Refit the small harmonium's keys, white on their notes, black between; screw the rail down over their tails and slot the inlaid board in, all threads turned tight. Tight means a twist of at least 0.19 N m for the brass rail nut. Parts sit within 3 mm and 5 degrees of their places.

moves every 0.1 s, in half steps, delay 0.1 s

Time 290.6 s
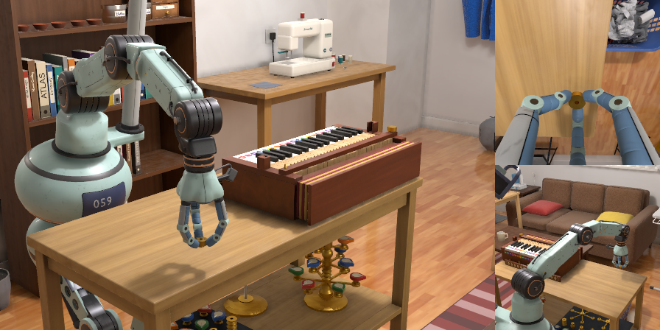C517 R477627562500600500539500408020t500482646i515509646m485509646e432548633

R546466565500394500500
R545466567500394500500
R543466566503394500500
R545466564503394500500
R546468565500396500500
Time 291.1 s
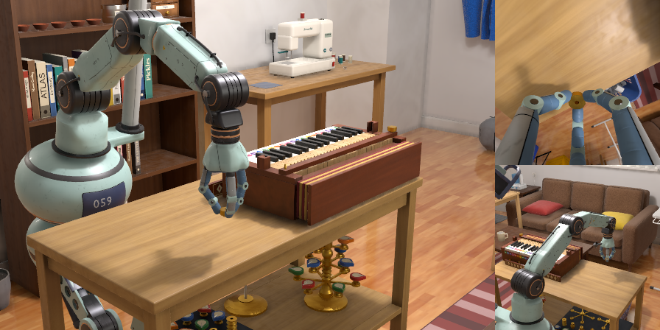C517 R490618579500600500599500483020t500481646i515509646m485509646e436534643

R545468567500394500500
R546466565501394499500
R545466564501394499500
R545466564500394500500
R545464567501394501500
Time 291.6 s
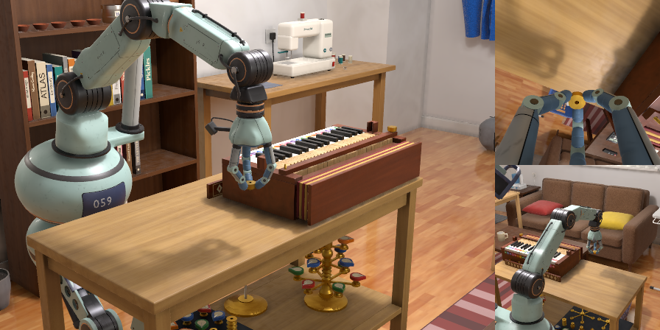C517 R502609597500600500568500574020t500481646i515509646m485509646e440527653

R546466565503394500500
R545468564501394499500
R545466564501394499500
R543468566501396499500
R543472563501400499500
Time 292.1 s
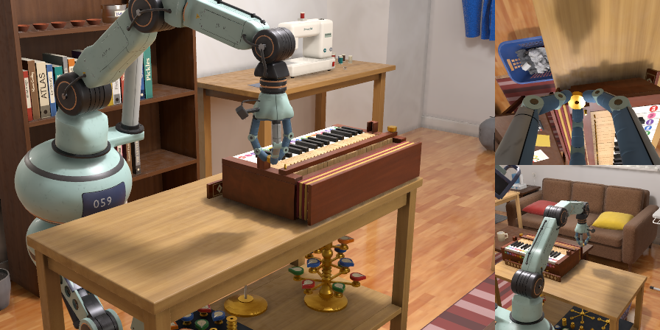C517 R515600615500600501475500597020t500481646i515509646m485509646e444523662

R537482552500414500500i484489490m515488491
R525500535500440500500
R512508519501468499500
R505506507501488499500
hold
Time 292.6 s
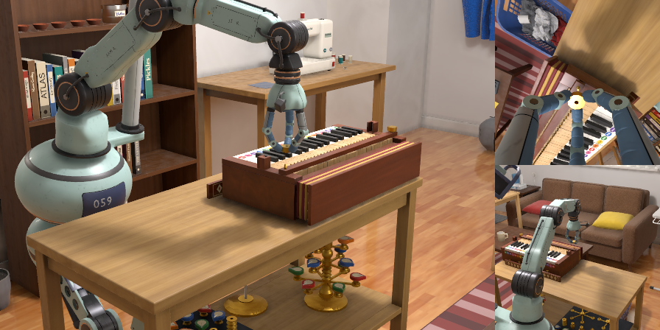C517 R522598625500600501426500567020t500481646i515508646m485508646e447523667

hold
hold
R496514502t500515492
R495528506
R496530504
R499524501
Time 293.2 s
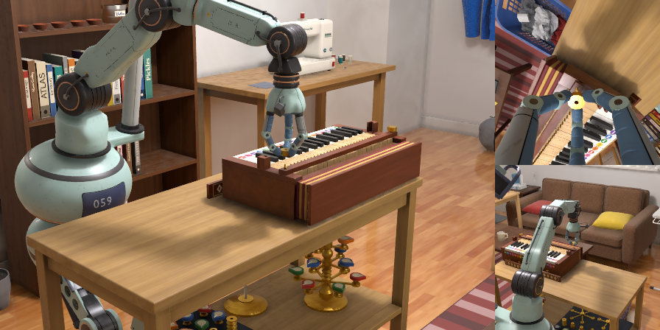C517 R521602626500600501426500567020t500481646i515508646m485508646e447523667

R500518500
R500512500
R500508500
R500506500
R501504499
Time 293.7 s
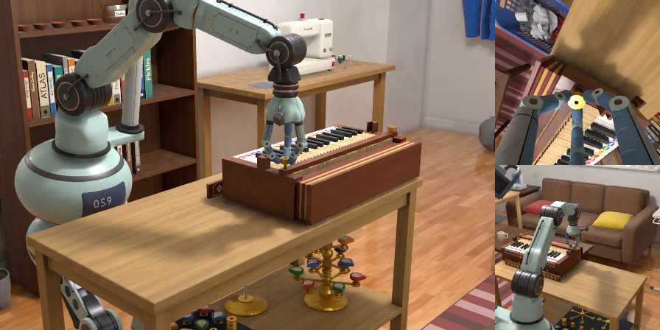C517 R521606626500600501426500567020t500481646i515508646m485508646e447524667

R501502499
R500502500
R500500503i485488491
R499500501
R497502500
